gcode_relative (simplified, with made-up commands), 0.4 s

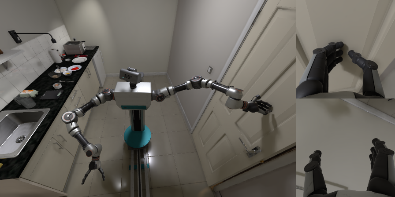R 711 -283 805, 77 -2 -64, -30 87 -39, 126, tips 0 -76 145, 23 74 146, 0 74 146, -23 74 147. L 411 968 1342, 17 98 -6, 98 -17 0, 13, tips 0 16 145, 23 -14 147, 0 -14 146, -23 -14 146. Base. Camera 932 124 1910, -73 2 -68, 0 100 3

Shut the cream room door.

T2 G91 G1 X-0.5 Y51.5 Z-0.7 A2.9 B-0.2 C0.3 S13.2
